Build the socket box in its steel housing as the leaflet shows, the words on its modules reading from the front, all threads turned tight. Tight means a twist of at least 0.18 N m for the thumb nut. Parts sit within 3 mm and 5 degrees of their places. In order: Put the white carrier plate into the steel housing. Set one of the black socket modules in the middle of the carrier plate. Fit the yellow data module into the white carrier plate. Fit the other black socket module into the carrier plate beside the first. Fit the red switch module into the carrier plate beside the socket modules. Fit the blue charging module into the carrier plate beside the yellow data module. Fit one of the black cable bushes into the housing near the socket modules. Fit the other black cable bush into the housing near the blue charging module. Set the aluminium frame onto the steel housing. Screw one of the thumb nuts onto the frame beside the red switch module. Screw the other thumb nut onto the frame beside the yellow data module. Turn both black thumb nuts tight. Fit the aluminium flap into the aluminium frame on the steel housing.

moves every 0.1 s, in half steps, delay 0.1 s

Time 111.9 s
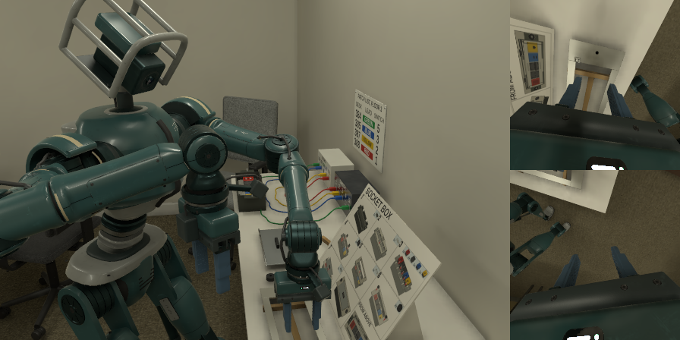C519 R475602402500600500554500416058e404565383 L518662445500600500400500491048e513587516

L500500500
hold
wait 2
L498512527
L497524557
L500530574500498500500
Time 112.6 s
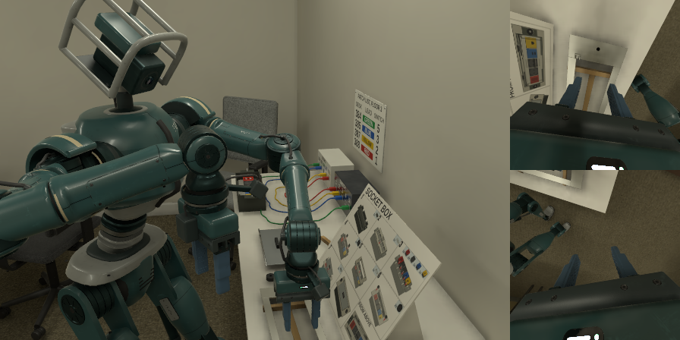C519 R475602402500600500554500416058e404565383 L518665450500600500400500491048e516587521

L498532578
L495534575
L495536566500498500500
L498538541e510508530
L500540517e500514506
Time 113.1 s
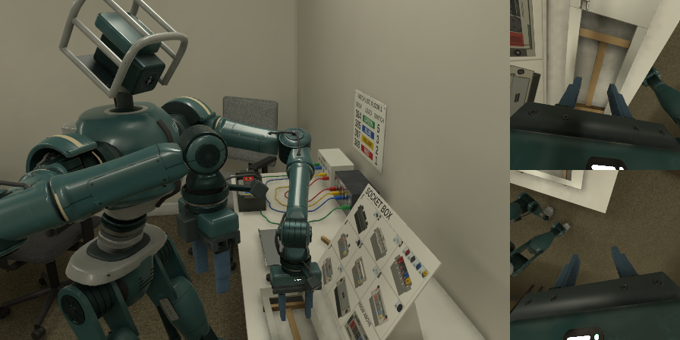C519 R475602402500600500554500416058e404565383 L517673468500600500401500489048e523588535

L500542506501500501500e494522494
L500540500
L500524500
L500508500500500500540
L501500499500500500540
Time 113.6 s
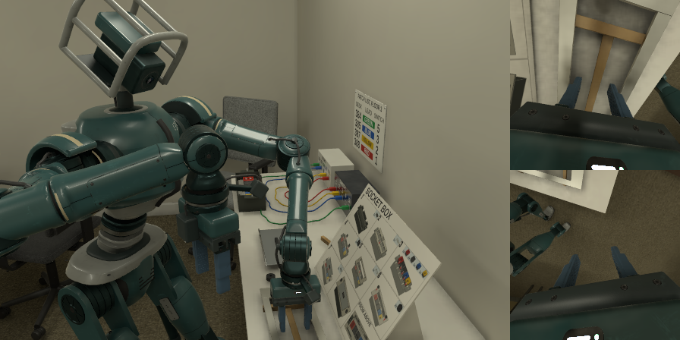C519 R475602402500600500554500416058e404565383 L516682469500600500401500489049e522593535

L500500500500500500540
L500500500500500500540
L501500501500500500540
L501500501500500500540
L500500500500500500539
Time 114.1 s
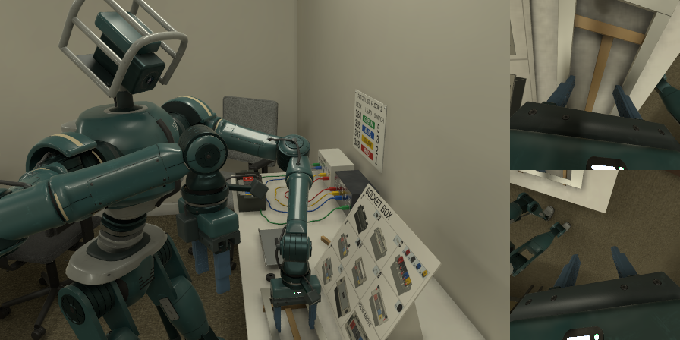C519 R475602402500600500554500416058e404565383 L517682469500600500401500489071e522593535

hold
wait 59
L506466511500502500500
L513436527500504500500
L522428551499508499500
L529434572500510500500
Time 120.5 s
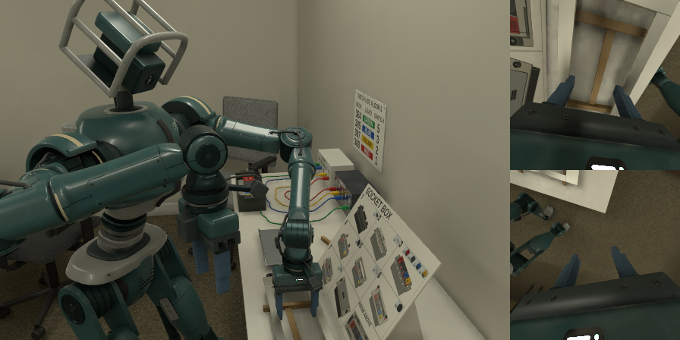C519 R475602402500600500554500416058e404565383 L518673473500600500400500492071e524588539

L535436584500512500500
L536436588500514500500
L536436585500512500500
L536436585503512500500e495454592
L536438585503512500500
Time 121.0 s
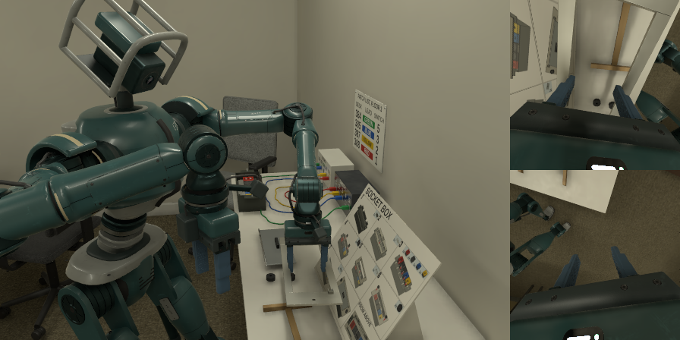C519 R475602402500600500554500416058e404566383 L528654498500600499400500504071e527574568

L535436586501514501500
L536434585500514500500
L535438584500512500500
L531446574501510501500
L525456560503508500500e478488549
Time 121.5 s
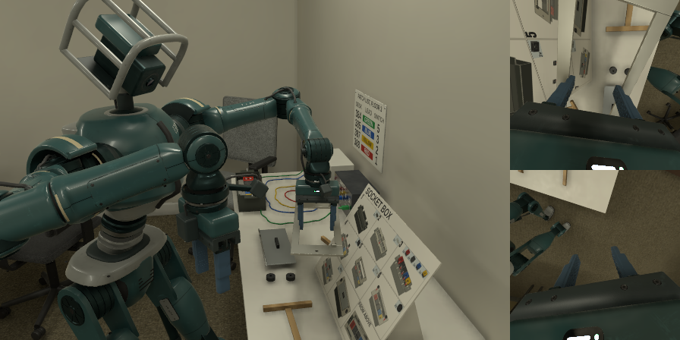C519 R475602402500600500554500416058e404566384 L536639519500600499401500516071e522569588

L515476533501504499500e487488527
hold
L500500500
hold
hold
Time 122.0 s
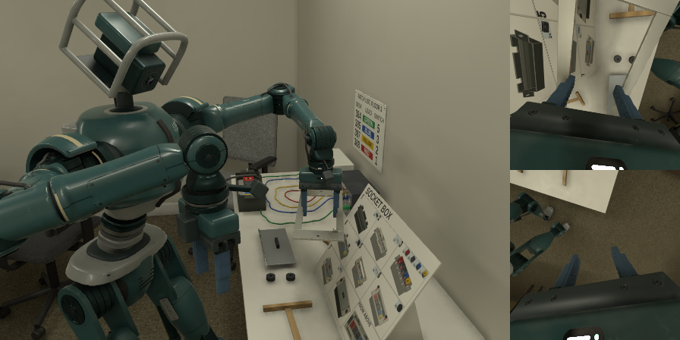C519 R475602402500600500554500416058e404565383 L539635525500600500402500518071e519567595

B500501501
B499501504
B498502507
B497502509
B497503511
B496503513
